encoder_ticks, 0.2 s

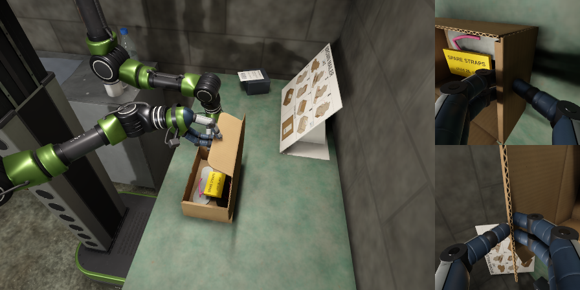R joints -47 -18 112 -101 -43 -81, 487 -3 273, 86 11 -50, -50 1 -86, 1, tips 0 -5 142, 12 13 147, -12 13 147. L joints -6 -5 96 -8 -83 -83, 455 122 71, 11 -54 -83, 8 84 -53, 5, tips 0 14 142, 12 -8 145, -12 -8 145. Torso joints 786. Base. Camera 577 -499 804, -12 65 -75, 98 17 0
1509,1842,3321,901,1560,1128,1,0,-5,142,12,13,147,-12,13,147,1977,1987,3137,1955,1102,1100,5,0,14,142,12,-8,145,-12,-8,145,786,0,0,2048

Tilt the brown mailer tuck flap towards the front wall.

1509,1841,3320,901,1559,1130,11,0,-13,143,12,19,147,-12,20,147,1979,1987,3135,1957,1104,1098,0,0,-10,129,12,17,131,-12,17,131,786,0,0,2048
